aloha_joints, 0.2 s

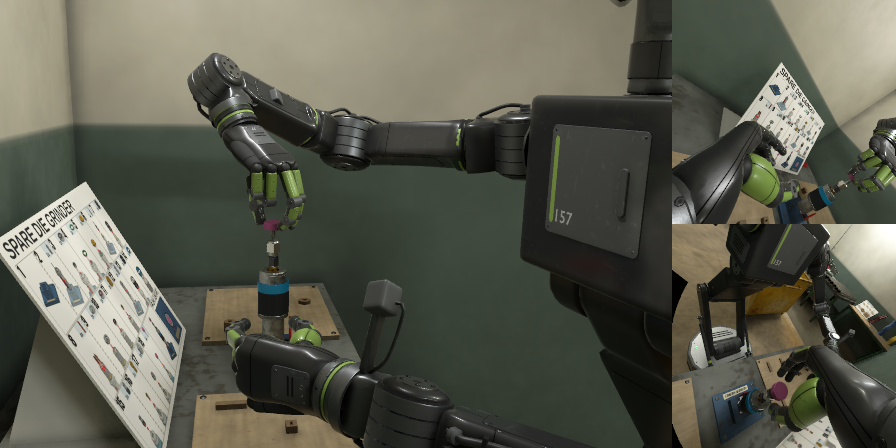R joints 83 52 -63 83 122 -108 -78, 436 -267 231, -1 0 -100, -49 87 0, 38, tips 15 20 124, 24 73 125, 7 74 125, -10 41 66, -22 39 59. L joints 38 34 -52 97 123 -18 17, 499 -25 162, -18 -98 0, -98 18 0, 25, tips 15 -19 124, 15 -74 125, 7 -43 74, -10 -40 66, -21 -39 59. Torso joints 442. Base. Camera 651 616 415, -33 -92 -20, -94 33 2
[0.655, 0.601, -0.913, 1.689, 2.154, -0.322, 0.295, 0.26, 0.015, -0.019, 0.124, 0.015, -0.074, 0.125, 0.007, -0.043, 0.074, -0.010, -0.040, 0.066, -0.021, -0.039, 0.059, 1.451, 0.914, -1.097, 1.441, 2.128, -1.883, -1.364, 0.40, 0.015, 0.020, 0.124, 0.024, 0.073, 0.125, 0.007, 0.074, 0.125, -0.010, 0.041, 0.066, -0.022, 0.039, 0.059, 0.442, 0.000, 0.000, 0.000]

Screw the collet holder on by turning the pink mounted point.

[0.655, 0.601, -0.913, 1.689, 2.154, -0.322, 0.295, 0.25, 0.015, -0.019, 0.124, 0.015, -0.075, 0.126, 0.007, -0.043, 0.074, -0.010, -0.040, 0.066, -0.021, -0.039, 0.059, 1.451, 0.915, -1.097, 1.441, 2.128, -1.883, -1.363, 0.32, 0.015, 0.024, 0.124, 0.024, 0.069, 0.125, 0.007, 0.070, 0.125, -0.010, 0.041, 0.066, -0.021, 0.039, 0.059, 0.442, 0.000, 0.000, 0.000]
